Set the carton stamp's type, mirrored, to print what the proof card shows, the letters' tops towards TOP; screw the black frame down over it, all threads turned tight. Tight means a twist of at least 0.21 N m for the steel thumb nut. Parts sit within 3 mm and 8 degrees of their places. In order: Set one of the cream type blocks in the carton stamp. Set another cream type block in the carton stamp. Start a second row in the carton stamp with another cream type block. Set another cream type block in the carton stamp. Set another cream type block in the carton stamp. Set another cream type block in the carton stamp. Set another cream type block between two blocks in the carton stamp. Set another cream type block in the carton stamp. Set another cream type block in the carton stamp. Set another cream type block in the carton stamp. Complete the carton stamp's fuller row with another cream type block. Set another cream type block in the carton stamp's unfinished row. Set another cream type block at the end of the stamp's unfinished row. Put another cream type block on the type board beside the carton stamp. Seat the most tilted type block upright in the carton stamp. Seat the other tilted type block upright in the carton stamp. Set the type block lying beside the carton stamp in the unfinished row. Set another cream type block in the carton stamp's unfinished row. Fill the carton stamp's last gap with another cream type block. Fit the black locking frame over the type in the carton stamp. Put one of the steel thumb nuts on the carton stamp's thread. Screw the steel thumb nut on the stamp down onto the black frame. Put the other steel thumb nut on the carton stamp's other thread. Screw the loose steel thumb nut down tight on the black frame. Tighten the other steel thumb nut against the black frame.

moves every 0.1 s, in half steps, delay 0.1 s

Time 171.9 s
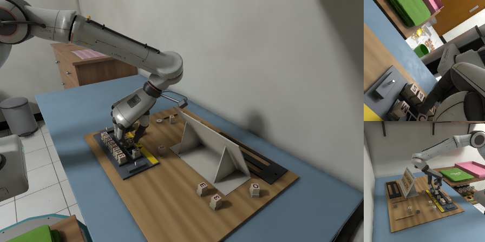C530 R459615407487598517420499440005t520548676i523586678m509564589r486561580l469560572e397515396

R487496512465502475500
R489496513465500475500
R486496514466500476500
R487500510472502478500
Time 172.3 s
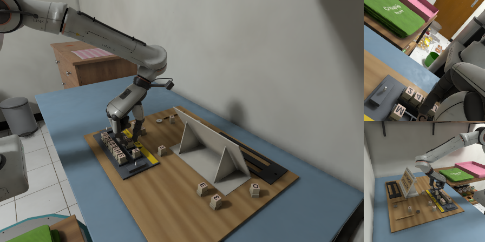C530 R458615409507599490420499440005t520548676i523586678m509564589r485561579l469560572e390511402

R493504508481502484500
R496504505488500491500
R496502500t500511497i501489497
hold
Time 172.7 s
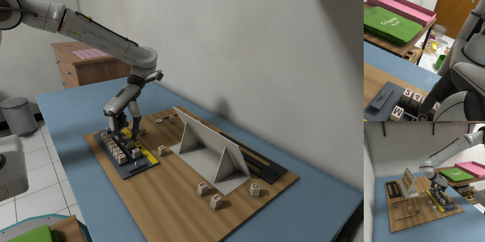C530 R457616410517596477420500440005t520548676i523586678m509564589r485561579l469560572e388511405

hold
hold
R504498495503504503500
R506498491506506507500
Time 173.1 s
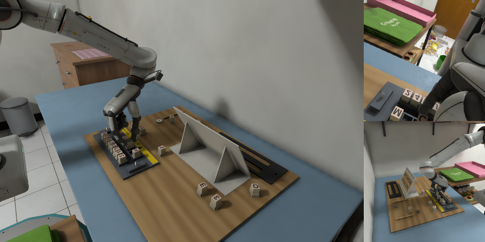C530 R457615410516596477420500441005t518549676i522586678m509564589r485561579l469560572e389511404

R506500490508504507500
R506500490509502506500
R503504493
R499506497
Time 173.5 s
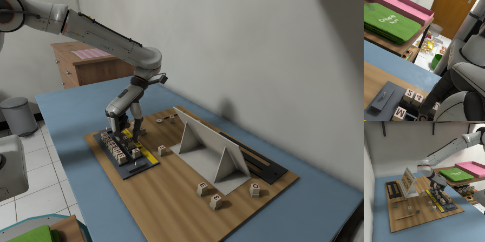C530 R459616408511598482418499443005t518549676i522586678m509564589r485561579l469560572e391512403

R498506499
R498504499
hold
hold
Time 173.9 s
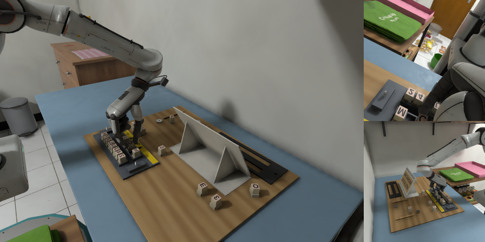C530 R459617408511598482418499443005t518549676i522586678m509564589r485561579l469560572e392512403

R500498496
R502500494
hold
hold
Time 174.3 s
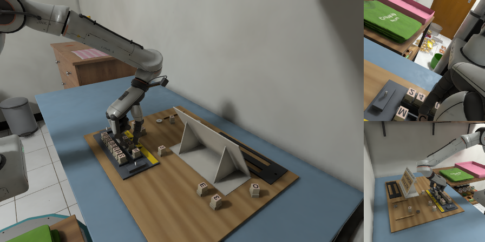C530 R459617408511598482418499443005t518549676i522585678m509564589r485561579l469560572e392513403

R496502500495500496500
R494504504490500492500
R493504506487498490500
R493504506487498490500
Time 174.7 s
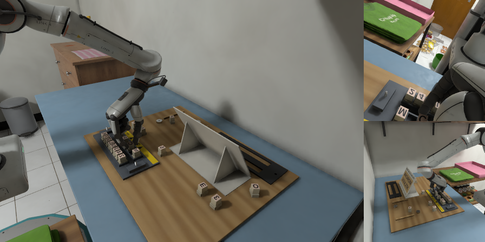C530 R459618408515596478418499443005t518548676i522585678m509564589r485561579l469560572e391512405

R493506508485500488500
R493504506487500489500
R494502504491500494500
hold
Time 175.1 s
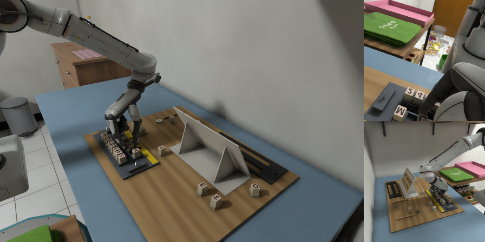C530 R458619409523592468418500442005t518548676i522585678m509564589r485561579l469560572e390513407

R498502499
hold
hold
R499500497
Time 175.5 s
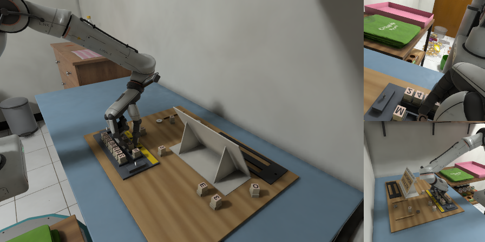C530 R458619409523592468418500442005t518548676i522585678m509564589r485561579l469560572e390513408

Rt501508498i501492497
Rt500503499i500497499
Rt500499500i500501500
Rt500499500i500501500
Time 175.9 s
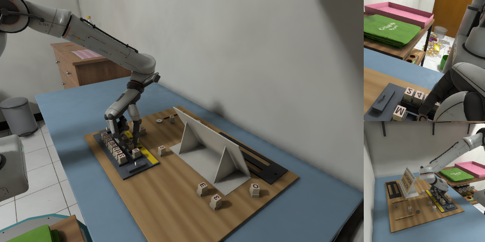C530 R458619409522592468418500442007t518547676i522586678m509564589r485561579l469560572e390513408

Rt500498500i500502500
Rt500498500i499503500
Rt500498500
hold
R498496499t502498500i500501500m500497505r500497504l501497504
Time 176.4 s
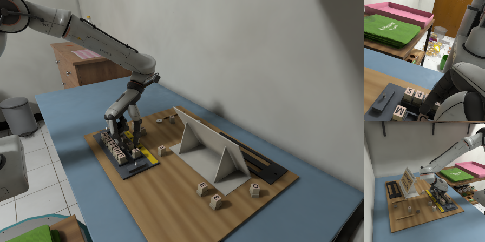C530 R458619409522592468418500442011t518544676i522589678m509564589r485561579l469560572e390513408

R498482499t503498500i500501500m500499505r500497509l500498504
R498470499m500499510r501498506l500497508
R498476499m500500507r501499503l500499505
Rm500500504r500500503l501500503
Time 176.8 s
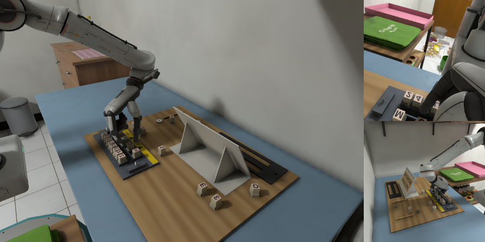C530 R458615409522592468418500442013t521542676i522591678m509562598r486558587l469556580e388512407

Rm500500503l501500502
Rm500500503r499500503l501500502
R500496500t501496500i500504500r500500503l500500502
R503490514506500502500t501491500i500509500m499500503r500500503l500500502
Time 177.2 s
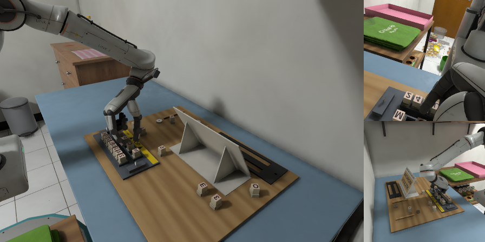C530 R458615409522592468418500443014t521542676i522591678m509562602r486558590l469556582e389512407

R508484533512500507500m499500503r500500503
R514488562520500514500i499505500m500500503l501499502
R521494588529500520500m500500502
R524498598532500521500
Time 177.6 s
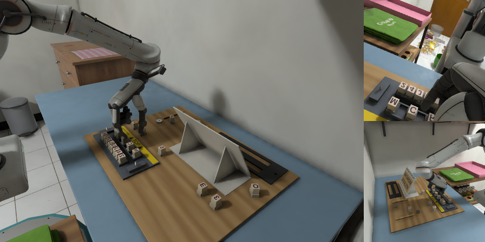C530 R460613423512597481418499443025t522534676i521600678m509562605r486558593l470555584e393517410

R524502591531500521500
R517512567524500516500
R509520538514500508500
R503514514508498501500
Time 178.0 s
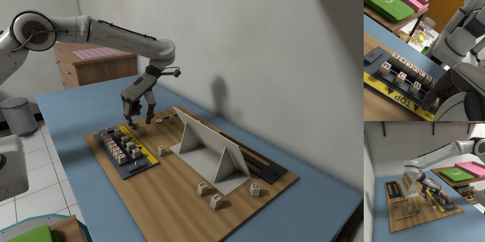C530 R464616439500600497418498443026t521534676i521600678m509561605r486558593l470555585e401527414

hold
R499498497503500499500
R499498497
R499500497t500501500i500498500
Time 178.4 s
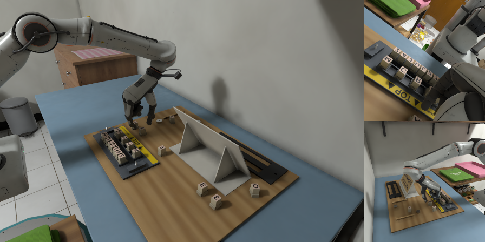C530 R464616440500600498418499443026t521534676i521600678m509561605r486558593l470555585e401527414

R499506497500502500500t500504500i500496500
R500516496500504500500
R500522496t500503501i500496500
R499522497t500502501i500496500
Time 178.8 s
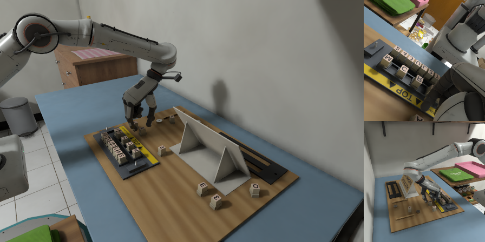C530 R464619439500600498417499444020t522537676i522596678m509561605r486558593l470555585e402528414

R499514497t500503500i500496500
R498508499t500505500i500495500
R498502499t500505500i500495500
Ri500495500
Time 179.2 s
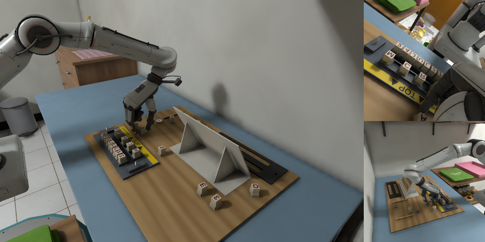C530 R464622439500600498417499444013t522542677i522591678m509561605r486558593l470555585e403529414

Rt499504500i500495500
Rt499505500i500495500
Ri500495500
Rt500505500i500495500
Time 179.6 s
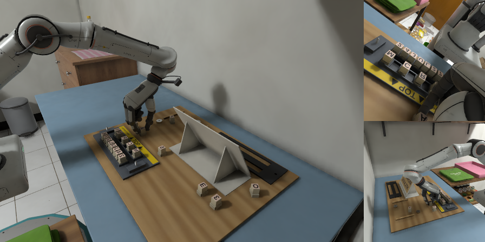C530 R464622439500600498417499444007t521546677i522586679m509562605r486558593l470555585e403528414

R498494499t501503499i501496499
R499486497t501508497i501492497m500500496r500500497l501501497
R498468495t501512496i502488496r500500496l501501496
R494450487t501513496m500500495r500500496
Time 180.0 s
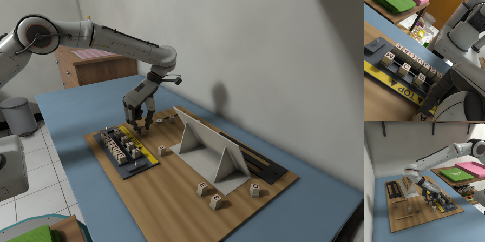C530 R464619439500600499417499444005t521547676i522584678m509562603r486558591l470556582e402527414

R483442461i502488496m500500495r500500496l501501496
R471448431500498500500r500500496
R462468406500496500500m500500496r500501496l501501497
R458490400499494502500m500500496r500501496l500501497
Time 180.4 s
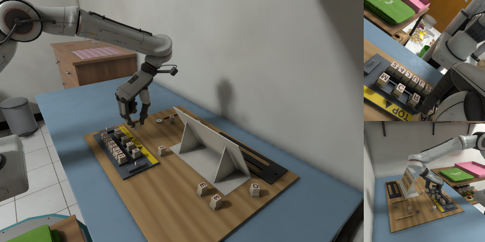C530 R459609426501600500418501443005t521547676i522584678m509562598r486558586l470557578e394515405

R467506420
R478514453497498501500m500500496r500501496l500501497
R489512479m500500496r499501496l500501497
hold
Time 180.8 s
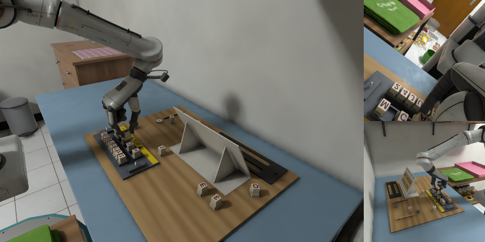C530 R454611414501600499420500441005t521547676i522584678m509562593r486559582l469559574e389509400

Rm500501497r499502498l500501498
hold
R498502499
R498512499500502500500
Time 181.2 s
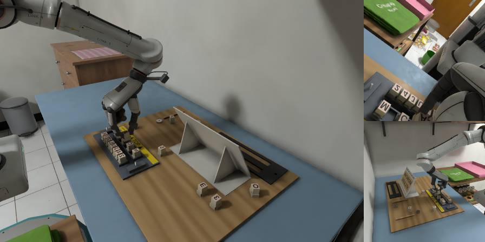C530 R454611414501600499419500441005t521547676i522584678m509563590r485560580l469560572e389510400

R501524498500504500500
R501530498500504500500
R499528497
R498520499
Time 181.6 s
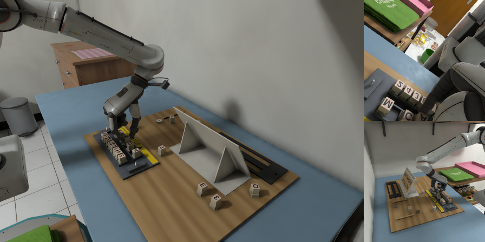C530 R454617414500600498418499443005t521547676i522584678m509564590r485560580l469560572e392512401

R498516499
R498512499
R498508499
hold
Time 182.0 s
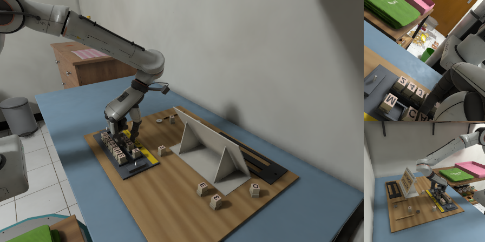C530 R454620414500600498418499443005t521547676i522584678m509564590r485560580l469560572e392512401

R498500499
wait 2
Rt501506498i501494498
Rt500501500i500500501
Rt500499500i500501500
Rt500499500i500502500
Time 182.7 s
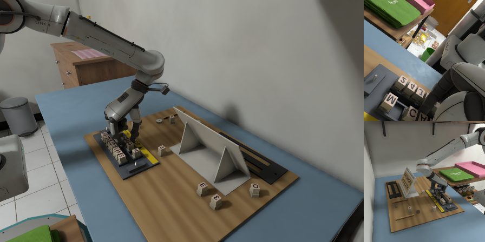C530 R454620414500600498418500443008t521545677i523585679m509563590r485560580l469560572e392512401

Rt500498500i500502499
Rt500497500i499503500
Rt500497500i499503500
Rt500499500i499503500m500500503r500499502l500499502
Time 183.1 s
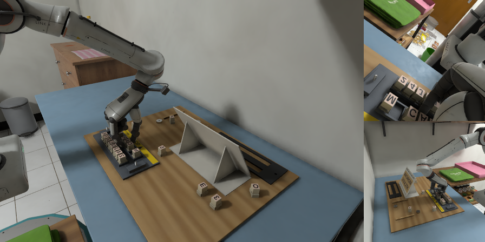C530 R454620414500600498418499443012t521542677i522588678m509563590r485560580l469560572e392512401

Rm500499507r500498506l501497507
Ri500502500m500499505r500498505l500498505
R499490497m500499509r501496505l501498507
R499474497m499499508r500498504l501498504
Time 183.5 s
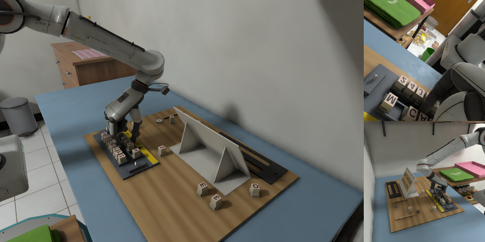C530 R454620414500600498418499443013t521542677i522591678m509562597r486557586l469557579e392512401

R498472499r500499504l501499504
R498484499r500500503l501500502
Rt500499500m500501502r500500503l501500502
Rm500501502r500500503l501500502
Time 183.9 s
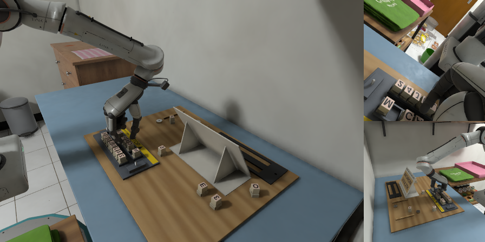C530 R454616414501600499418500443013t521542677i522591678m509561603r486556590l470556583e391511401

hold
R502492505500498500500t500494500i499505500r500501502l500500501
R509480514500492500500t500492500i499508500m500500501
R526480532500478500500
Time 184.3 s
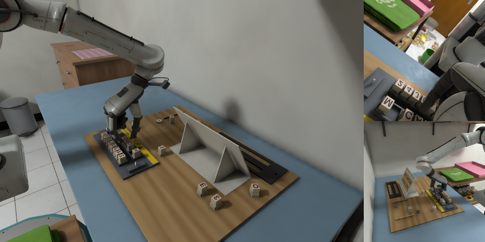C530 R455614415500600499420500440020t521537677i522595678m509562605r486557593l470556585e391512401

R543490554500462500500
R557500574500448500500
R565500586501440498500
R570500590501438498500
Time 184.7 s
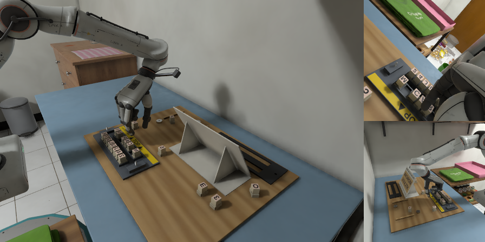C530 R467613430500600499446499416025t521534677i521599678m509562605r486557593l470556585e396520412

R570500590501438498500
R571500592501436496500
R573498593501434496500
R569498587501438496500
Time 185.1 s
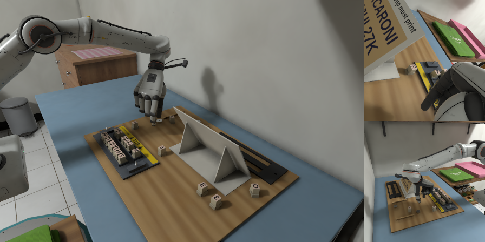C530 R483613451499600498491498400025t521534677i521599678m509562605r486557593l470556585e400533424

R562500578501446496500
R549504560502458494500
R532514538504474495500
R516516519503486497500
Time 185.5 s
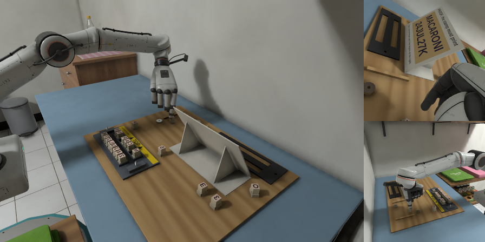C530 R493615464500600498522498402025t521534677i521599678m509562605r486557593l470556585e402543430

R507508505
hold
hold
hold
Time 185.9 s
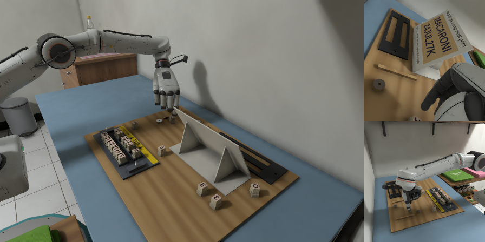C530 R494616465501600499524499403025t521534677i521599678m509562605r486557593l470556585e402543430

hold
hold
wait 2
R500512496t501506500i500495500
R500524496
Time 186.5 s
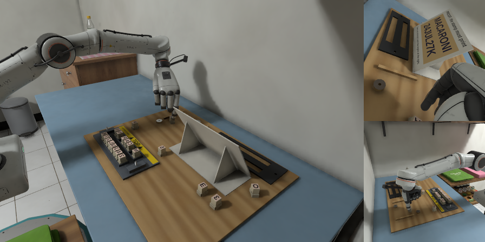C530 R494617465501600499524499403024t521535677i521598678m509562605r486557593l470556585e402543430

R500528496i500495500
R499520497501500498500t500504500i500494500
R498512499t500504500
Rt500504500i500494500
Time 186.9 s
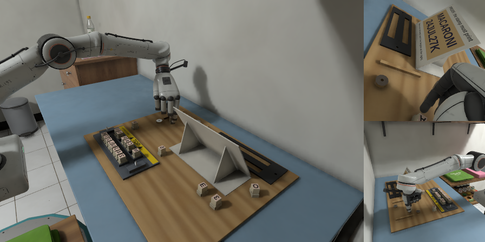C530 R494622464501600499524499403014t522542677i522591678m509562605r486557593l470556585e402544430

Rt500504500i500494500
Rt499504500i500494500
Rt500504500i501494500
R499496497t500504500i501494500
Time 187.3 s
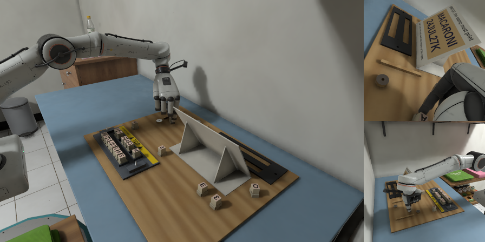C530 R494622465501600499524499403007t521545677i522585679m509562605r486557593l470556585e402544430

R499492497t501503499i501495498m500500499
R499486497t501508497i501491496m500500496r500501497l501500497
R497472497500502500500t501513496i501488495m500499495r500500496l501501496
R495456491500506500500m500500495r500500496
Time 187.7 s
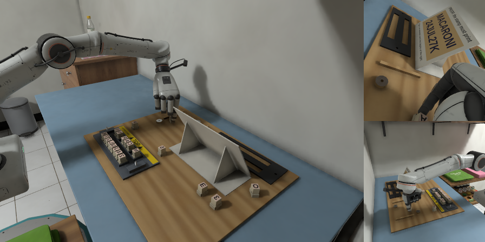C530 R494619464501600499523499403005t522546676i522583678m509562602r486557591l470556582e402543430

R484446470500516500500i502489497m500500495r500500496l501501496
R471446448500526500500m500500496r500500496
R457462423500540500500m500500496r500501496l500501497
R449484407499552502500m500500496r500501496l500501497
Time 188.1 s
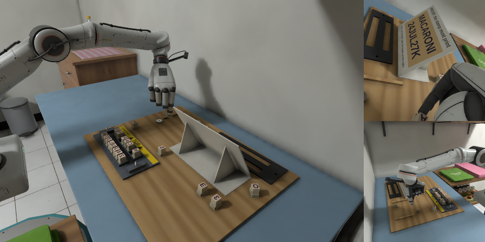C530 R489609454502600499504499400005t521546676i523583678m509562597r486557586l470557578e400533425

R445496399499556502500
R441500397499556504500m500500496r499501496l500501497
R440500395499556504500m500500496l500501497
R442500396499558504500
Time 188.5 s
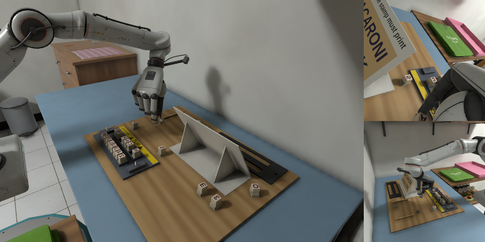C530 R477608432502600499463500407005t521546676i523583678m509562592r486558582l469559574e397522413

R441498397499558504500t502512497m500501497r500502498l500501498
R443500400499556504500
R449500411499550504500
R456502425499542504500
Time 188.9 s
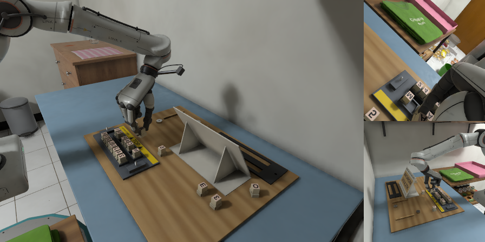C530 R465608412502600499429501430006t522546676i523583678m509563589r486560580l469560572e393513401

R468508449499528504500
R483514472499516504500
R492512486
hold
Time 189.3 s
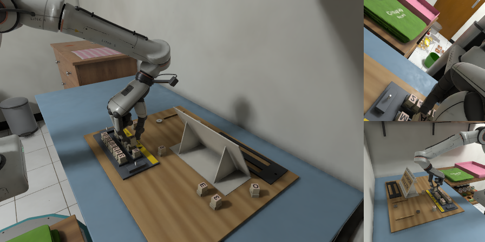C530 R461611404500600499420499441006t522546676i523583678m509563589r486560580l469560572e393512397

R496498499500500500500
hold
hold
hold
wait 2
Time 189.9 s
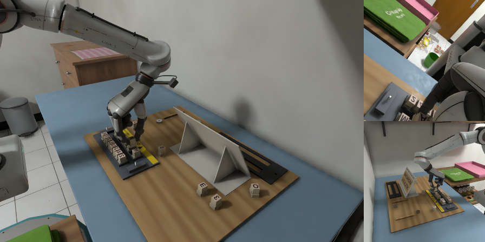C530 R461611404500600499420499441006t522546676i523583678m509563589r486560580l469560572e393512397

R497498501
hold
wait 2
R499514497500504500500
R501530498500506500500
